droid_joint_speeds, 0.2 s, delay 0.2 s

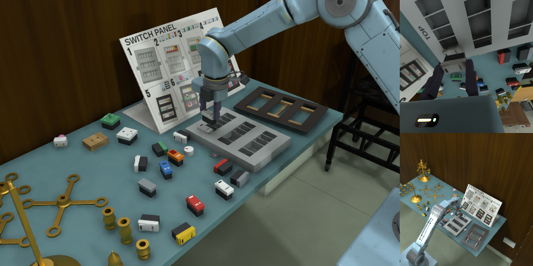R joints 0 42 12 85 -27 64 -89, 636 69 922, -1 0 -100, -100 7 1, 43. Torso joints 483. Camera 52 750 1475, 57 -60 -57, -73 -69 0

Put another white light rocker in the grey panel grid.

[0.02, 0.05, 0.00, 0.02, 0.02, -0.08, 0.02, 0.55, 0.000]
